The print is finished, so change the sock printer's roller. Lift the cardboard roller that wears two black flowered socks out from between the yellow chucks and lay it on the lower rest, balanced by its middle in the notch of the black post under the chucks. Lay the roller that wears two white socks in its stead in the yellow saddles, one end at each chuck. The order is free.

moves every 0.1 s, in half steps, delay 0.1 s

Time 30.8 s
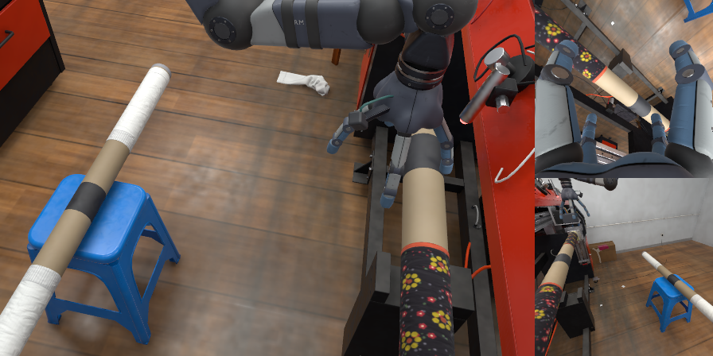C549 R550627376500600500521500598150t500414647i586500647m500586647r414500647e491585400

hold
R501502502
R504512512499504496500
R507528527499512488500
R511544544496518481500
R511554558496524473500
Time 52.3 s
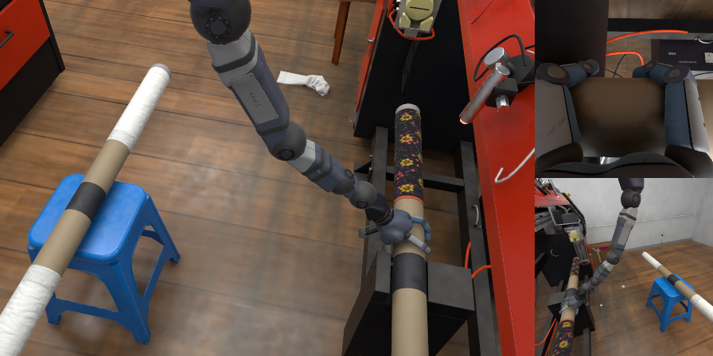C549 R614773429571568483562450560077t500444646i536491642m491537642r461508642e519688443

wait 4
R500496500
hold
hold
R503502498502500499500t500514499i487503497m503485497r516497497
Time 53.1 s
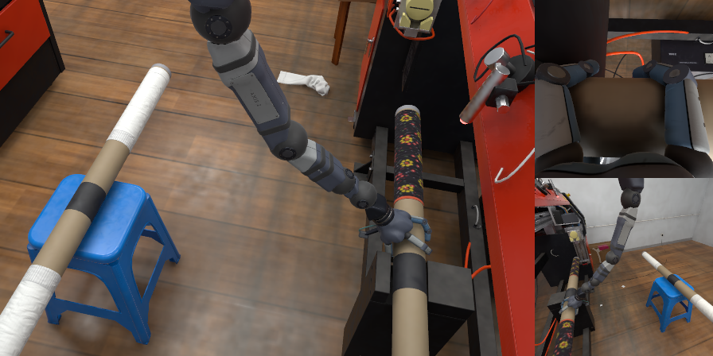C549 R614773429571569483563451560077t500444646i535491642m491537642r461508642e519688444

Rt500501500i498500500m500498500r502500500
Rt500499500i500501500m500501500r500499500
R498504501t500499500i500502500r500498500
Ri500502500m502500500r500498500
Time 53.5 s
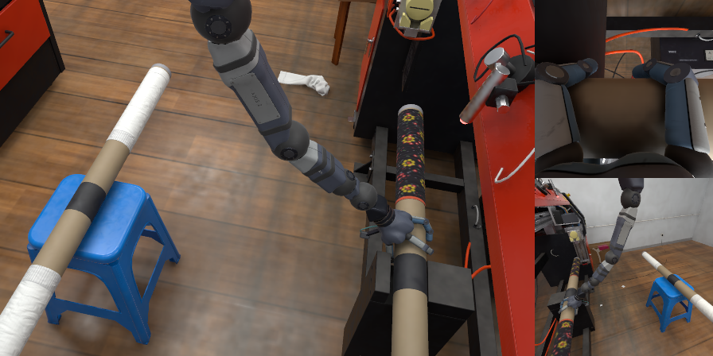C549 R615773428572568484562449559082t500441645i537490642m489540642r459510642e519687443

Rt500500501i500502500m502500500
Rt500497501i504502501m503503501r497497501
Rt500493500i515504503m504515503r487496502
Rt500489500i527505504m510525504r477495503
Rt500486499i533506502m511530502r472494502
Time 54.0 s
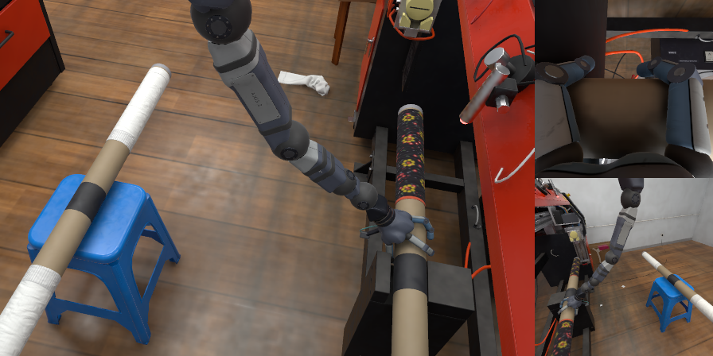C549 R615773428571568483562450560104t500434646i551493645m493554645r446506645e519687443

Rt500487500i520507501m510529499r480493501
Rt500490500i511505500m508525497
Rt500488500i506503501m504517498r493498501
Rt500486498i508501500m498503501r492500500
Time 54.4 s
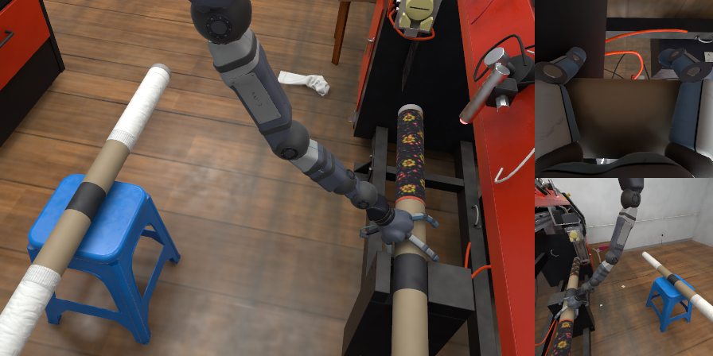C549 R615774429571568483562450560148t500423647i574500646m504587644r426500646e519687443

Rt500489498i510500500m496498502r491500500
Rt500489497i510500500m497498502r491500500
Rt500492497i506500500
hold
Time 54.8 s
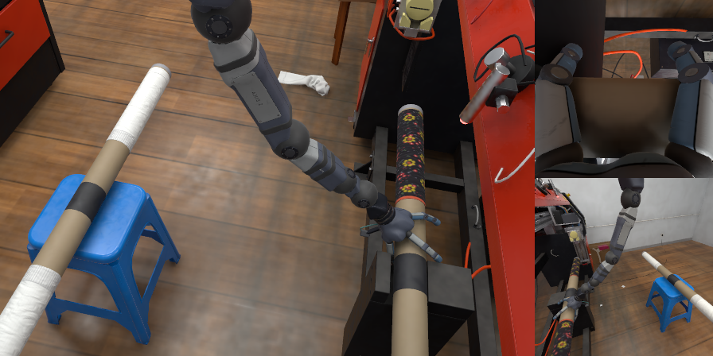C549 R615773430571568484562449560150t500419648i586500646m501586646r416501647e519687444

Rm499500501
Rt500493498r497499499
R495502489r497498499
R494502492m500499501r497498499
hold
R495504493r496498499
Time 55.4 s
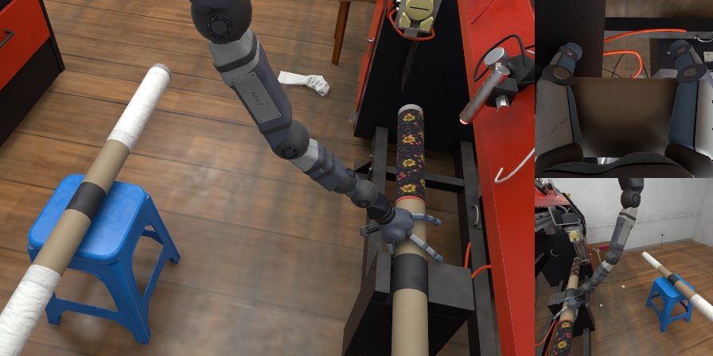C549 R615773430571568484562449560150t500418648i586500646m500587646r415501647e519687444

R497504495t500493497
R496502498m501498500r496498498
R493500497
R489498498m501499500
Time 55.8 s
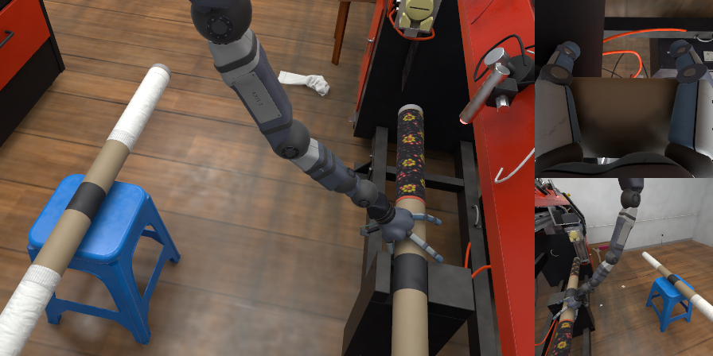C549 R615773430571568484562449560150t500416647i586500646m500585647r412499646e519687444

R481490501r501500500
R473478504r502501501
R462466509
R453454513t500497499m500501500
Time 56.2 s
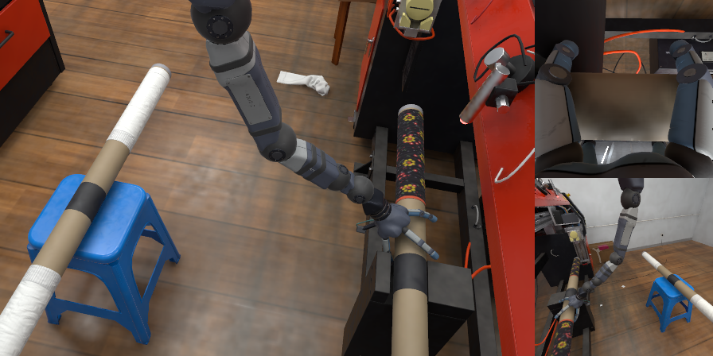C549 R610769432571568483562450560150t500414646i586500646m500585647r413500646e508692445

R445446516
R442438518t500500501
R444434517502500499500t500501501
R447436515t500502501
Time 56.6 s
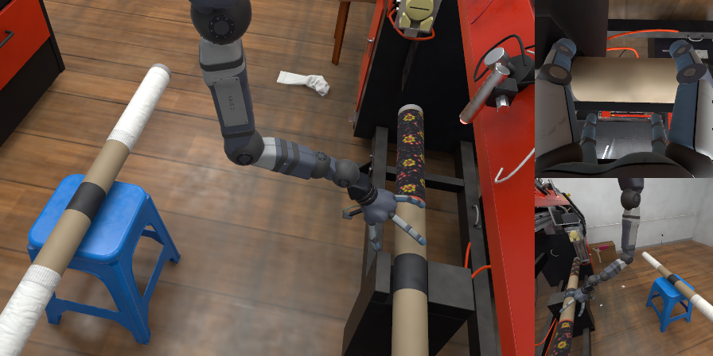C549 R598756435571569484563450560150t500412646i586500646m500586647r414500647e489695445

R454444510502498499500
R464454511502498499500
R473466507502500499500
R483478504
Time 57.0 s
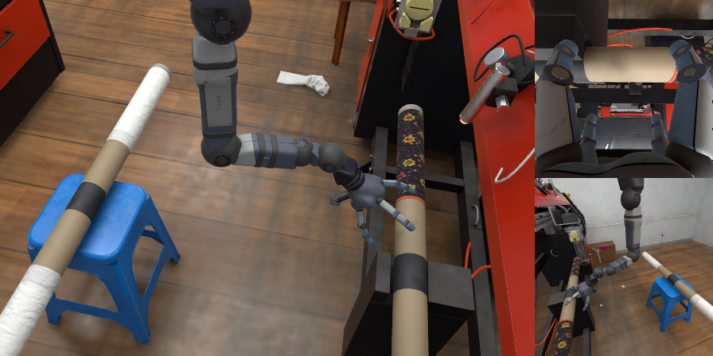C549 R589746437571569485562449559150t500414647i586500646m500586647r414500647e479696444

R491486501
hold
hold
hold
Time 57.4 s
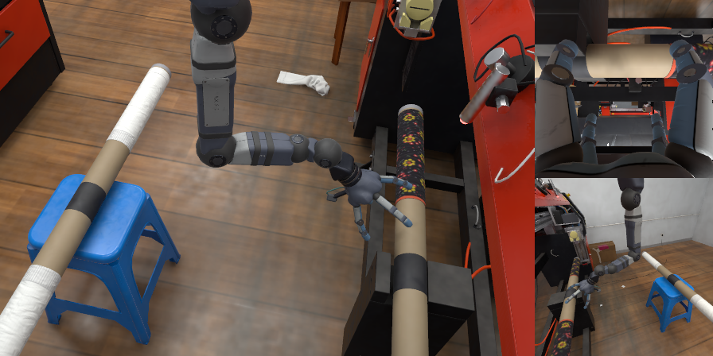C549 R588744438571568485562448559150t500414647i586500646m500586647r414500647e478695444

hold
hold
R498500504
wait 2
R500498500
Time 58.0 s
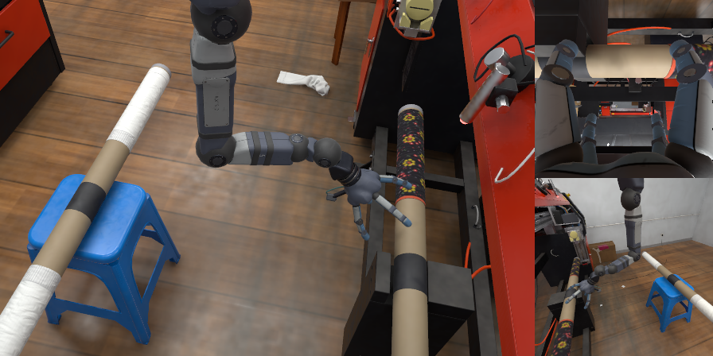C549 R588744438571568485562448559150t500414647i586500646m500586647r414500647e478695444

hold
hold
R500494500
R500480500e497482499
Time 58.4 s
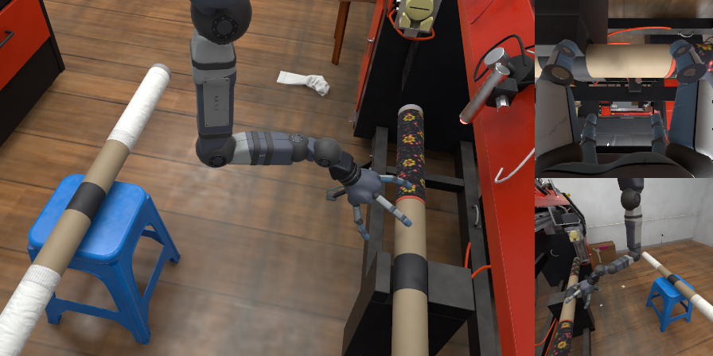C549 R588744438571568485562448559150t500414647i586500646m500586647r414500647e478695444

R500464500e497464499
R500450500e498454501
R500450500e500456500
R500454500e500458500
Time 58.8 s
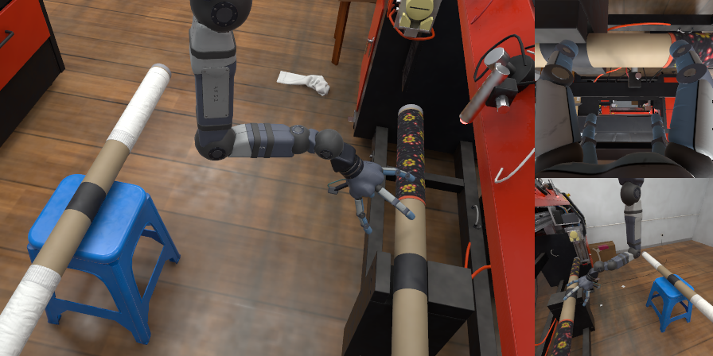C549 R588734438571568485562449559150t500414647i586500646m500586647r414500647e477687444

R500458500e500458500
R500458500e500458500
R500460500e500458500
R500464500e500458500
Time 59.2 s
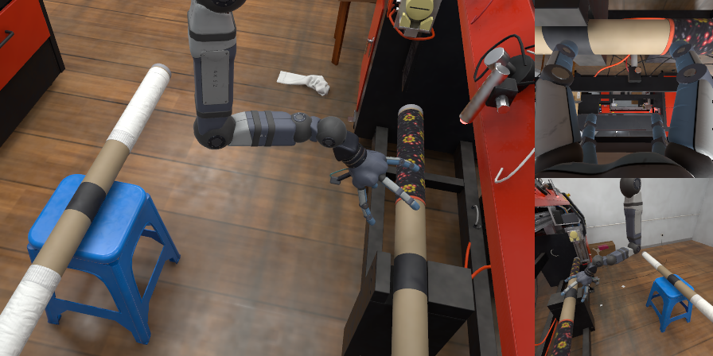C549 R588725438571568485562449559150t500414647i586500646m500586647r414500647e477678444

R500476500e500462500
R500490500
hold
hold
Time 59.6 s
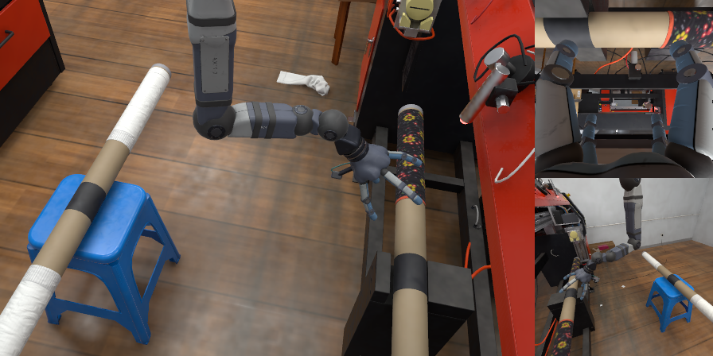C549 R588722438571568485562449559150t500414647i586500646m500586647r414500647e478673444

hold
hold
B498500500
B488501500
B473504500
